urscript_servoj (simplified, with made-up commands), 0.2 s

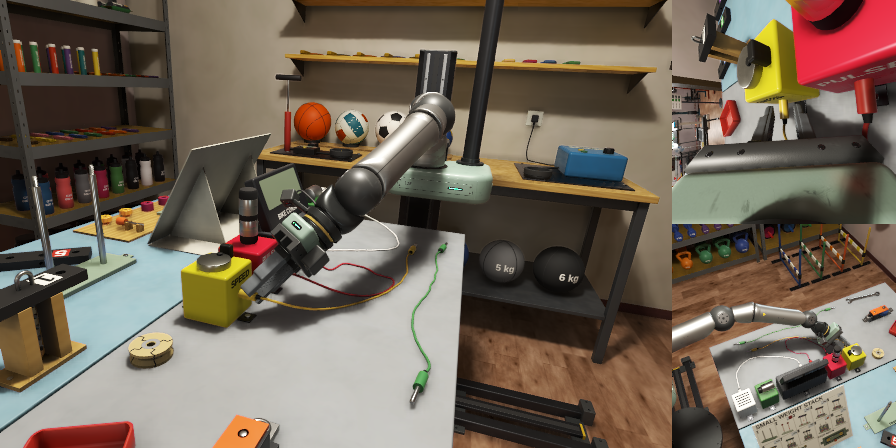R joints -11 85 -46 38 6 27 119, 889 -148 47, 59 -52 -62, -72 1 -69, 28. Torso joints 519. Base. Camera 1398 119 347, -91 -26 -32, -29 95 5
servoj([-0.1891, 1.4780, -0.8061, 0.6652, 0.0985, 0.4723, 2.0685])
rq_move(191)
set_torso([0.519])
set_base([0.000, 0.000, 0.0000])

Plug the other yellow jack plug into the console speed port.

servoj([-0.2100, 1.4500, -0.8043, 0.7170, 0.0981, 0.4549, 2.0614])
set_base([0.000, 0.000, -0.0001])
